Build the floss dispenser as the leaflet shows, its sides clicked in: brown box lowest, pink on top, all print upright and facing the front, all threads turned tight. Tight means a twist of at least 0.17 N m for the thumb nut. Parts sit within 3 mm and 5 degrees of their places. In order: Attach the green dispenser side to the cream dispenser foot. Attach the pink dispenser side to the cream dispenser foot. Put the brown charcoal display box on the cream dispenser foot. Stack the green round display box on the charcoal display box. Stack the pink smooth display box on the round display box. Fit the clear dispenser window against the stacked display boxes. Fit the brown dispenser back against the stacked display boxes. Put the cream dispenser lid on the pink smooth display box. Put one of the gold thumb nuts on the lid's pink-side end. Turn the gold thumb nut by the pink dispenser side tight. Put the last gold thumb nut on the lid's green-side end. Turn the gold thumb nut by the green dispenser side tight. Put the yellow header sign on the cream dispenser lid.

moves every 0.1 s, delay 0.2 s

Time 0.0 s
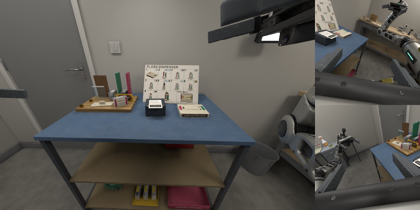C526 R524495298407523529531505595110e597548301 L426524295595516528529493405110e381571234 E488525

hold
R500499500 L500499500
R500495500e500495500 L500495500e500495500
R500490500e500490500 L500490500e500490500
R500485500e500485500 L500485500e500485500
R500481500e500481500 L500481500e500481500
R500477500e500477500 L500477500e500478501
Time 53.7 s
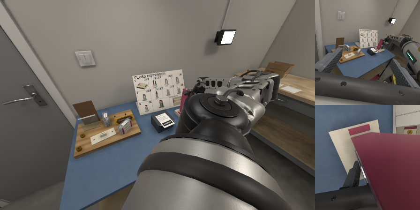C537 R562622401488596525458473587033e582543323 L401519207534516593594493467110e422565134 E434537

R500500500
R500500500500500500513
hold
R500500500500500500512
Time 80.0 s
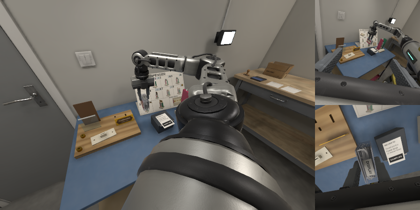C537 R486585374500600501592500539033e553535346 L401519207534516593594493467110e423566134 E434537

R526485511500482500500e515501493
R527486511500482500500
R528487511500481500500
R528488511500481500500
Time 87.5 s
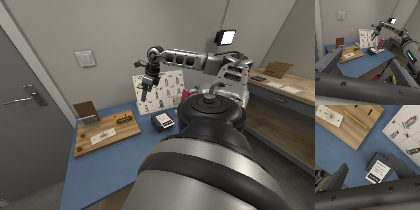C537 R481580369474596509532500595094e562533341 L401519207534516593594493467110e422566134 E434537

R448508489502514506506
R448508489503514505500
R448508490503515504503
R449509491503515504500
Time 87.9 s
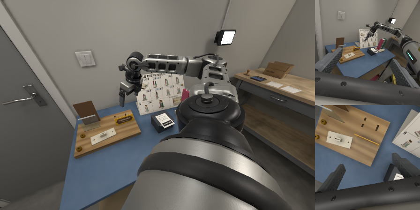C537 R459584364469593518551500586108e545537349 L401519207534516593594493467110e422566134 E434537

R449510493504515505500
R449510494504515505500e446510502
R449510494504515504500e446508498
R449510495504514504500
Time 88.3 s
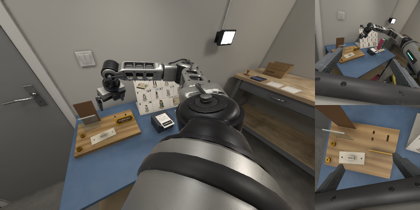C537 R439587361469591529567499574110e528542352 L401519207534516593594493467110e422566134 E434537

R449511497504514504500
R450512499505514503500
R453513499505514503500
R462511500503510502500
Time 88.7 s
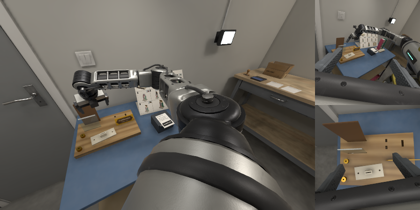C537 R414592359472586542583500555110e497547347 L401519207534516593594493467110e422566134 E434537

R475509501502505501500
R488505502501502501500
hold
hold
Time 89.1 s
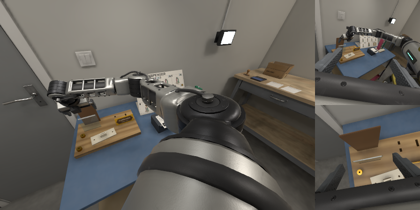C537 R400597359476584549589499545110e485549340 L401519207534516593594493467110e423566134 E434537

hold
hold
R499507503
R498515505
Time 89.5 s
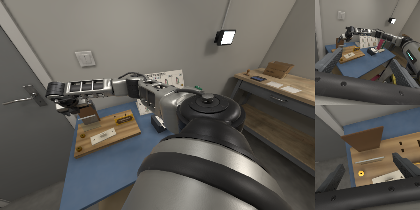C537 R399597359476584549590500544110e484549340 L401519207534516593594493467110e422566134 E434537

R497522506
R497524507
R497522506
R497516505
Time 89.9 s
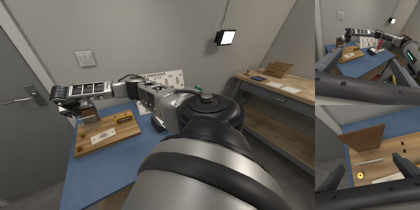C537 R398603361476584549590500544110e483552339 L401519207534516593594493467110e422566134 E434537

R499509503
hold
hold
R500499500500500500496
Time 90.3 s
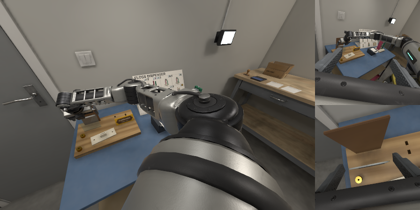C537 R397610363476584549590500544110e482555337 L401519207534516593594493467110e422566134 E434537

hold
R500500500500500500496
hold
R500500500500500500496
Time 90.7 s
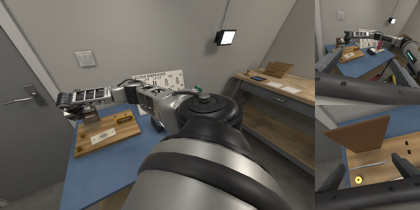C537 R397610363476584549590500544106e482555337 L401519207534516593594493467110e422566134 E434537

hold
R500500500500500500496
hold
R500500500500500500496
hold
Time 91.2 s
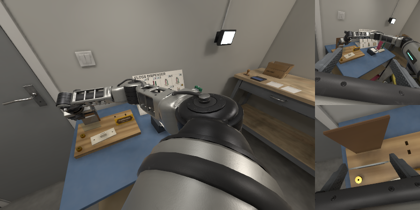C537 R397610363476584549590500544097e482555337 L401519207534516593594493467110e422566134 E434537

R500500500500500500496
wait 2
R500491500
R501481499
R507471499
R517465499501499500500
R529464500
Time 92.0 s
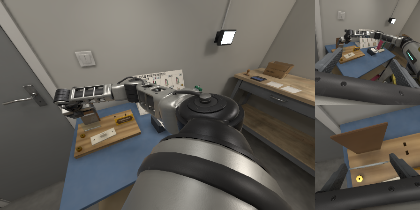C537 R398605363476584549590500545097e482553338 L401519207534516593594493467110e422566134 E434537

R539469500
R545472501e541486519
R547475502e545485517
R549478502
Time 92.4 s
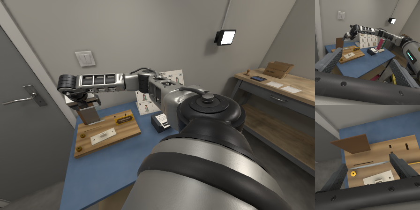C537 R414588363475583550589500545097e499546347 L401519207534516593594493466110e422566134 E434537

R549479503
R549479504499500500500
R550481505
R550482506
